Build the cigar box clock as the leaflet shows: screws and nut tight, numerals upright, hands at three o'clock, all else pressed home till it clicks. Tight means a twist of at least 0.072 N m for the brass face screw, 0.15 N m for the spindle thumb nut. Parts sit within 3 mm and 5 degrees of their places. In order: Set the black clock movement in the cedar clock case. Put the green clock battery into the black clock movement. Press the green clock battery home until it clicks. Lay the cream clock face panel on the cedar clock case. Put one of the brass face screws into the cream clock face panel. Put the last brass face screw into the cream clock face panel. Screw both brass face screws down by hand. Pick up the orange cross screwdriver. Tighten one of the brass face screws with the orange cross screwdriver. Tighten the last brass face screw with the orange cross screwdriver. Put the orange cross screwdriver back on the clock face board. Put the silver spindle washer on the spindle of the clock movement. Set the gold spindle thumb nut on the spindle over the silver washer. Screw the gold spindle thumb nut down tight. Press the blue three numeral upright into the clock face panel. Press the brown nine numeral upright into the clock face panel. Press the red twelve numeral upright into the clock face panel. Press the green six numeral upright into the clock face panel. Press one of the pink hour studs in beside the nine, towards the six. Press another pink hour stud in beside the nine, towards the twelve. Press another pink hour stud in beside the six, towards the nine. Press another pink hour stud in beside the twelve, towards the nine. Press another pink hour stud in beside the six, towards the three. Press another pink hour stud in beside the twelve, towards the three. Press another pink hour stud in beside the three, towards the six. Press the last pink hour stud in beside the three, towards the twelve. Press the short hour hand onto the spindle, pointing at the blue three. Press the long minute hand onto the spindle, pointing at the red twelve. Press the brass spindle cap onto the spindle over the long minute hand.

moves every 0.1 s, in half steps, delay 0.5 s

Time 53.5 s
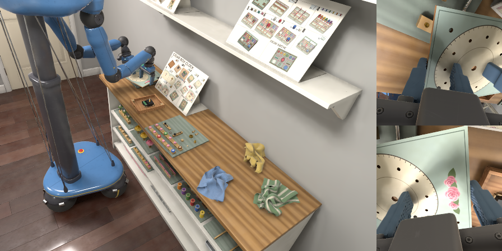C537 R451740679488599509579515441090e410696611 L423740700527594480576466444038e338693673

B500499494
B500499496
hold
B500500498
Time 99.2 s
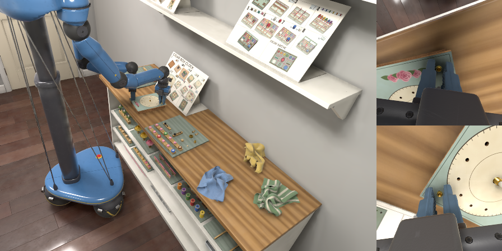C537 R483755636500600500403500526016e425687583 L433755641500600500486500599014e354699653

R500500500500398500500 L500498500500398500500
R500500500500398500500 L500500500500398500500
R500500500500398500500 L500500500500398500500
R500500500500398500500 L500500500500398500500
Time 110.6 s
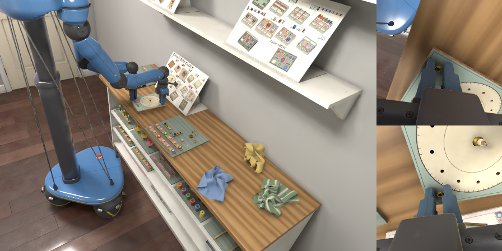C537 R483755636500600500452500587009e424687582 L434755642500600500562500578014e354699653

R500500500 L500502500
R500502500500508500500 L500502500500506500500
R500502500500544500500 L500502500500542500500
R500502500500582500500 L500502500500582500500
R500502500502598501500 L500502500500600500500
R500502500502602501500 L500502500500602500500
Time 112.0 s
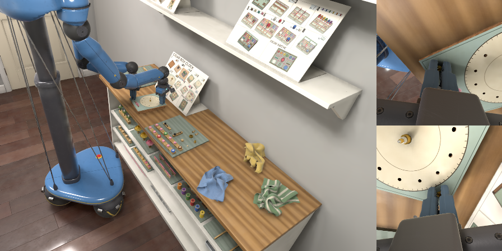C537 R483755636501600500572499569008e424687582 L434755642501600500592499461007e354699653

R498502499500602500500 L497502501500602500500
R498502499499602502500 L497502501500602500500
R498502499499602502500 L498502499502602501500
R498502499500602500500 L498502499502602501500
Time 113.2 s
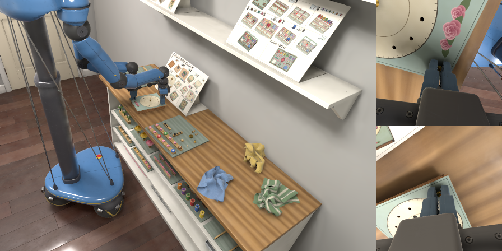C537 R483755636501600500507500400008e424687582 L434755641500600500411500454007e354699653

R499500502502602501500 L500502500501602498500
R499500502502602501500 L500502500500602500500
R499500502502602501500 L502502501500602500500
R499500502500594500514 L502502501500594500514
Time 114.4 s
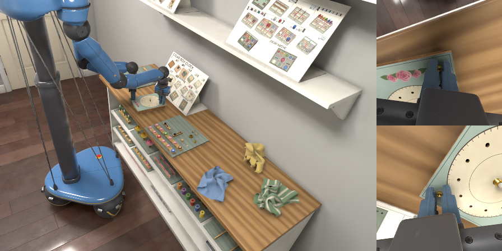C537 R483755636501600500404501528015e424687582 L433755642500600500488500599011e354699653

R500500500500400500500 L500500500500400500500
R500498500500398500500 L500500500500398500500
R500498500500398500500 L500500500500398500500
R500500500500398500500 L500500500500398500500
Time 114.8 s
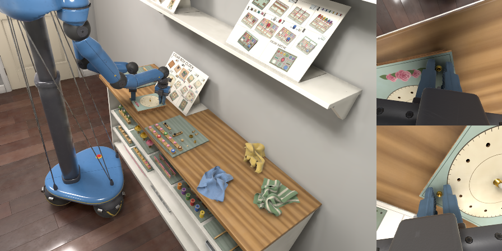C537 R483755636501600500402501521015e424687582 L434755642500600500482500598014e354699653

R499500497500398500500 L498500499500398500500
R500500500498398499500 L498498499500398500500
R500500500498398499500 L500498500500398500500
R500498500500398500500 L500500500500398500500
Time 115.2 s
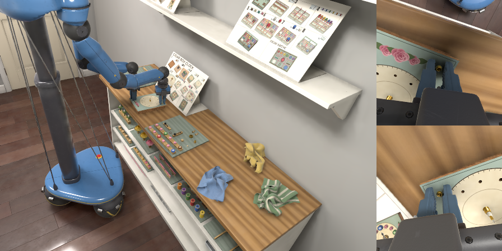C537 R483755636500600501414501449015e424687582 L434755642500600500419500559014e354699653

R500500500500398500500 L500500500500398500500
R500500500500398500500 L500500500500398500500
R500500500500398500500 L500500500500398500500
R500498500500398500500 L500500500500398500500
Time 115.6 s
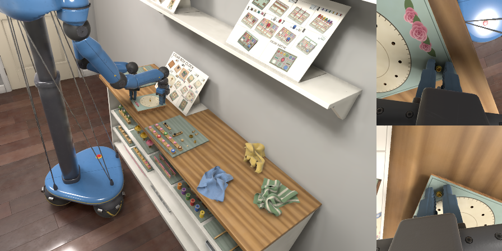C537 R483755636500600500475500403015e425687582 L433755642500600500401500485014e354699653

R500498500500398500500 L500500500500398500500
R500500500500398500500 L500500500500400500500
R498500499501398498500 L500498500500400500500
R500500500501398498500 L500498500500398500500
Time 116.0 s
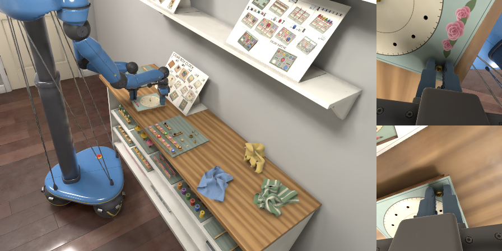C537 R483755636500600500559500420015e425687582 L434755642500600500449500414014e354699653

R500500500498398499500 L501500498498398499500
R500500500498400499500 L499500497498398499500
R498500499500398500500 L498500499500398500500
R498498499500398500500 L500500500500398500500
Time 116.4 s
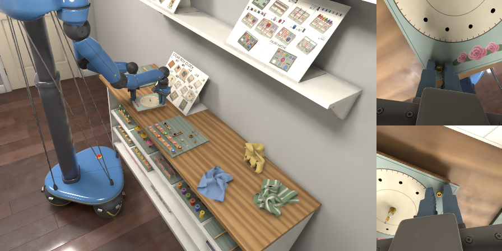C537 R483755636500600501597500476015e424687582 L434755642500600500515500401014e354699653

R500498500500398500500 L500500500500398500500
R500500500500398500500 L500498500500398500500
R500500500501398498500 L500498500500398500500
R500500500501398498500 L500500500500398500500
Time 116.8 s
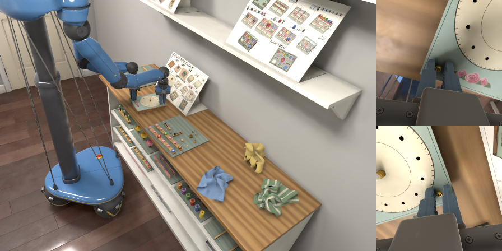C537 R483755636500600500580500560015e425687582 L433755641500600500586500449014e354699653

R500500500500398500500 L500500500500398500500
R500500500500406500500 L500500500500406500500
R500498500500442500500 L500500500500442500500
R500498500500480500500 L500500500500480500500
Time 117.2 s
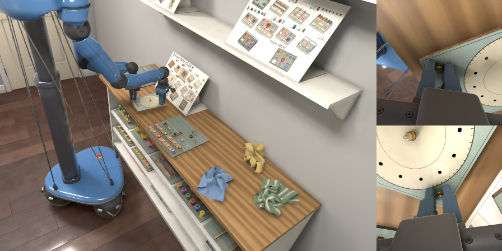C537 R483755636500600500525500597015e424687582 L434755641500600500599500515014e354699653

hold
hold
L500498500
R499500497498500499485 L499496502501500498485
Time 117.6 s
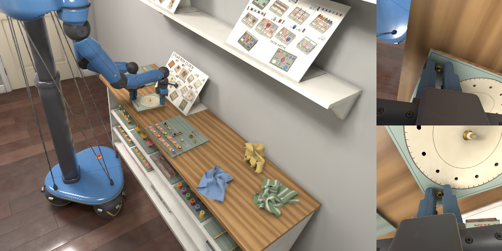C537 R483755636500600500453500588015e425687582 L434755641500600500563500578014e355699653

hold
hold
hold
hold
hold
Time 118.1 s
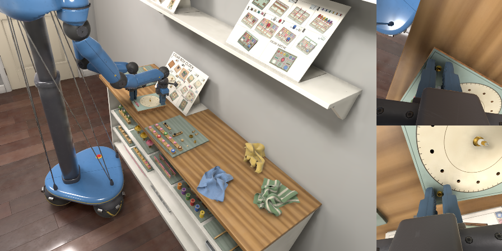C537 R483755636500600500452500587015e425687582 L434755642500600500562500578014e354699653

hold
L500502500
R500502500500508500500 L500502500500508500500
R500502500500544500500 L500504500500544500500
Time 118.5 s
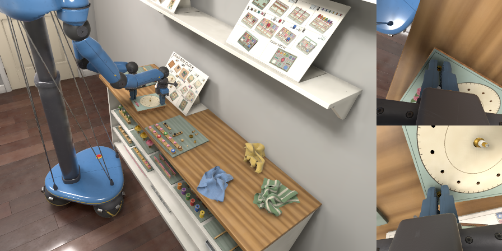C537 R483755636500600500451501587008e424687582 L434755642500600500562500579008e354699653

R500502500500582500500 L500504500500582500500
R500502500502598501500 L500504500500598500500
R500502500502602501500 L500502500500602500500
R500502500500602500500 L498502499500604500500
R500502500500602500500 L498502499502604501500
R500502500500602500500 L498502499502602501500
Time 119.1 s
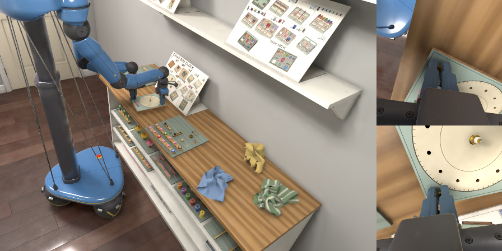C537 R483755636500600500483501598008e425687582 L434755642501600500584499554008e354699653

R500502500500602500500 L498502499499602502500
R500502500500602500500 L498502499499602502500
R501502498500602500500 L498502499502602501500
R501502498500602500500 L498502499502602501500
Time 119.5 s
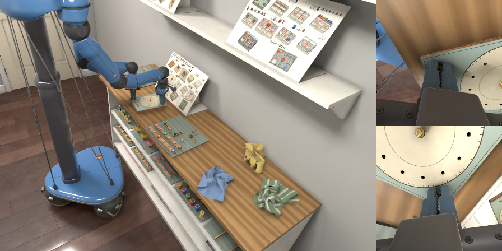C537 R483755636500600500549500587008e424687582 L434755642501600500599499489008e354699653

R499502497500602500500 L498502499501602503500
R498502499500602500500 L498502499501602503500
R498502499500602500500 L497502501500602500500
R498502499500602500500 L497502501500602500500
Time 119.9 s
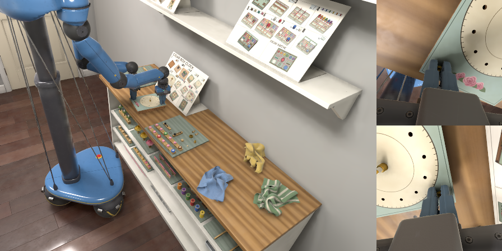C537 R483755636500600500598500518008e425687582 L434755642501600500555500416008e354699653

R498502499500602500500 L497502501502602501500
R498502499500602500500 L498502499502602501500
R498502499502602501500 L500502500500602500500
R498502499502602501500 L500502500500602500500
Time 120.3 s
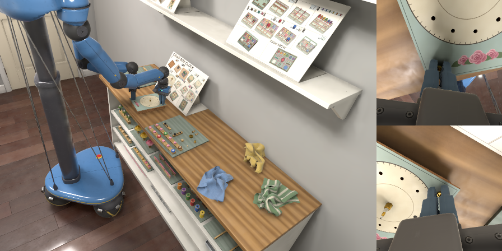C537 R483755636500600500587499451008e425687582 L434755642501600500489500401008e354699653

R498502499500600500500 L499502502502602501500
R497502501500602500500 L499502502502602501500
R497502501500602500500 L500502500500602500500
R499500502502602501500 L500502500500602500500
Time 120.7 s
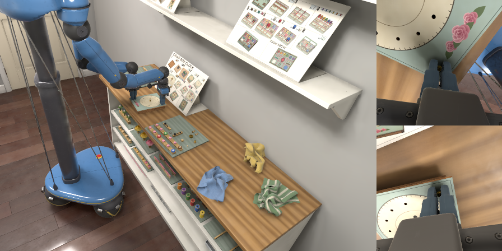C537 R483755636501600500527499404008e425687582 L434755642501600500422501438008e354699653

R499500502502602501500 L500502500500602500500
R499500502502602501500 L500502500500602500500
R499500502500602500500 L500502500500602500500
R499500502500602500500 L500502500500602500500
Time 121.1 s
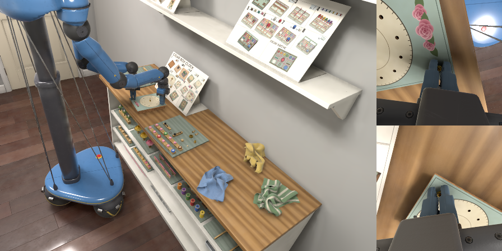C537 R483755636501600500443500418008e424687582 L433755642500600500402500521007e354699653

R500500500502594501515 L500502500500594500515
R500500500502558501507 L500502500500558500507
R500500500500520500500 L500502500500520500500
hold
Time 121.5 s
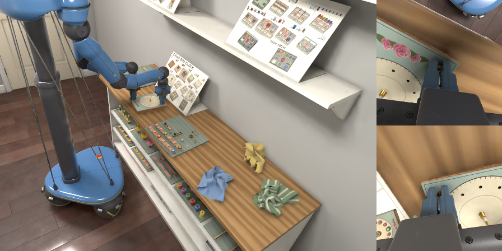C537 R483755636500600500401500483008e425687582 L433755642500600500446500584007e354699653

hold
hold
R500500500500492500500 L500498500500492500500
R500500500500456500500 L500498500500456500500
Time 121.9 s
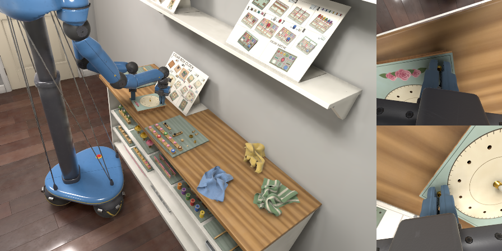C537 R483755636500600500404500528008e425687582 L433755642500600500488500599020e354699653

R500500500500418500500 L500500500500418500500
R500500500500402500500 L500500500500402500500
R500500500500398500500 L500500500500398500500
R500498500500398500500 L500500500500398500500
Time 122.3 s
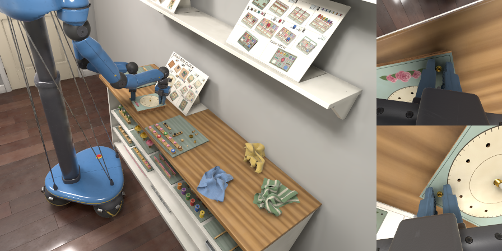C537 R483755636500600500404500527015e425687582 L433755642500600500488500599014e354699653

R500498500500398500500 L500500500500398500500
R498500499500398500500 L500498500500398500500
R498500499500398500500 L500498500500398500500
R500500500500398500500 L500500500500398500500
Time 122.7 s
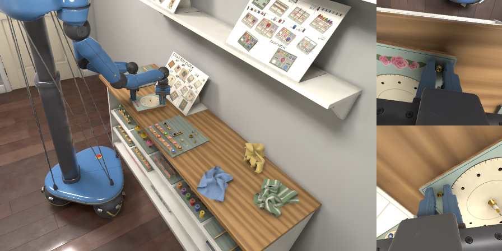C537 R483756636500600500409500458015e425687582 L433755642500600500426500567014e354699653

R500500500498398499500 L500500500500398500500
R500500500498398499500 L500500500500398500500
R500500500500398500500 L500500500500398500500
R500498500500398500500 L498500499500398500500
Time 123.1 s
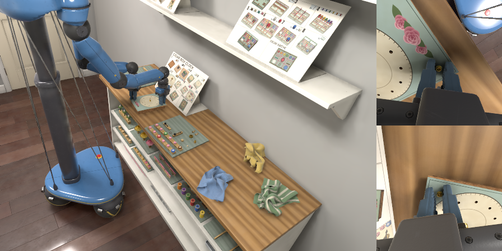C537 R483755636500600500466500406015e424687582 L433755642500600500400500495014e354699653

R500498500500398500500 L499500497500398500500
R500500500500398500500 L500500500500398500500
R500500500500406500500 L500498500498398499500
R500500500498442499500 L500498500498398499500
